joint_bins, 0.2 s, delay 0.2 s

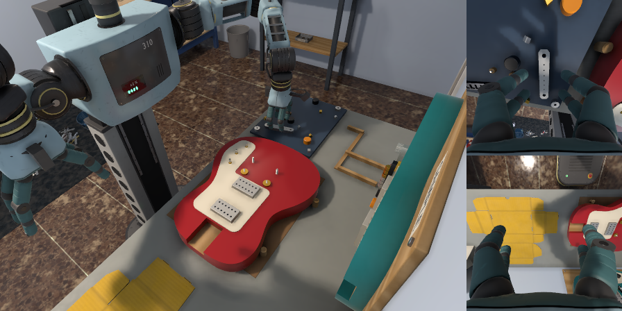R joints 0 108 28 113 -61 107 122, 354 -360 321, 0 0 -100, 0 100 0, 112, tips 19 -66 131, 19 66 131, -19 66 131, -19 -66 131. L joints 96 74 -111 123 -97 76 -27, 386 284 47, 0 0 -100, 23 -97 0, 48, tips 18 32 130, 19 -32 131, -19 -32 131, -19 32 131. Torso joints 676. Base. Camera 776 -415 684, -47 53 -71, 80 60 -7

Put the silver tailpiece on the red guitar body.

128 128 128 128 128 128 128 255 128 128 128 128 128 128 128 128 128 128 128 128 126 128 127 127 126 125 128 95 128 125 128 128 133 128 128 133 128 128 124 128 128 128 128 128
